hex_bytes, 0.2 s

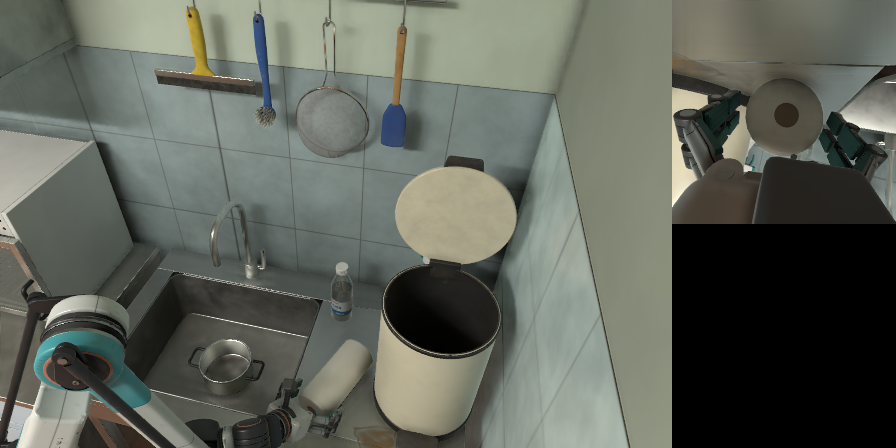R -43 1084 611, 49 57 66, -81 1 59, 116. Camera 1130, 0 65 76, 100 0 0

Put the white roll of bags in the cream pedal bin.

8008008008008008004F3
